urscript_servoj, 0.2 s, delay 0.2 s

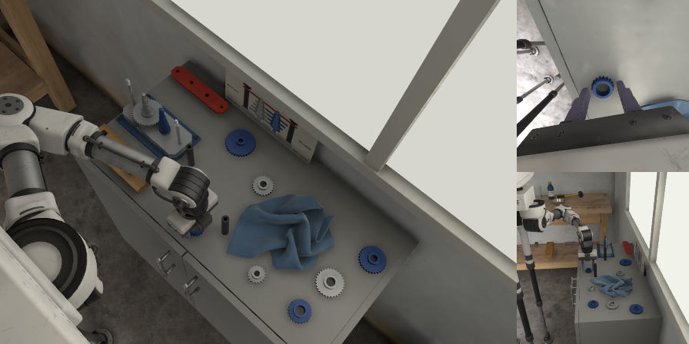R joints -76 82 108 144 -71 -86 19, 515 10 26, 1 0 -100, 100 2 1, 49. Torso joints 664. Base. Camera 292 -294 1081, 37 25 -90, 67 -73 7
servoj([-1.3191, 1.4348, 1.8784, 2.5138, -1.2324, -1.5050, 0.3270])
rq_move(140)
set_torso([0.664])
set_base([0.000, 0.000, 0.0000])

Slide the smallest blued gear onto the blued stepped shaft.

servoj([-1.3171, 1.4346, 1.8930, 2.5115, -1.2195, -1.4954, 0.3250])
rq_move(233)
